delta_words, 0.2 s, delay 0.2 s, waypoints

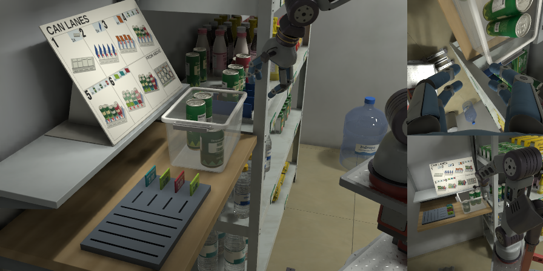R 173 406 1167, -26 91 31, -71 -40 57, 52, tips 18 -34 147, 18 34 147, -18 34 147, -18 -34 146. Base. Camera 600, 0 44 90, 100 1 0

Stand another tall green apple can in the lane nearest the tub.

R left 72 up 6 away 9 tipnear 3 ccw 9 tipright 2 open 1t500500500i500500500m500500499r500500500 B500500500
